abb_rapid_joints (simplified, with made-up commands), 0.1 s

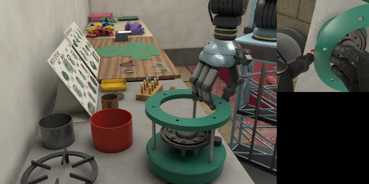R joints 0 23 6 121 -7 34 38, 612 44 206, 4 -2 -100, 89 -45 4, 36, tips 0 -33 175, 30 33 178, 0 26 177, -30 33 178. Torso joints 507. Base. Camera 1301 381 540, -66 -64 -39, -68 73 -3
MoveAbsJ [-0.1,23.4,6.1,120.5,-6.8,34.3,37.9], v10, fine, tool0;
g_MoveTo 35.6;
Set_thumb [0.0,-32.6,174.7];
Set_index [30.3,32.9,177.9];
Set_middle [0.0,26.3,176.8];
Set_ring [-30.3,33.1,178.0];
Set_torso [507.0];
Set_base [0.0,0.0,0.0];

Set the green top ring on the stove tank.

MoveAbsJ [-0.1,23.7,6.1,120.8,-6.8,33.5,37.9], v30, fine, tool0;
g_MoveTo 20.9;
Set_thumb [0.0,-4.6,165.6];
Set_index [30.3,13.2,172.7];
Set_middle [0.0,14.7,173.4];
Set_ring [-30.3,13.2,172.6];
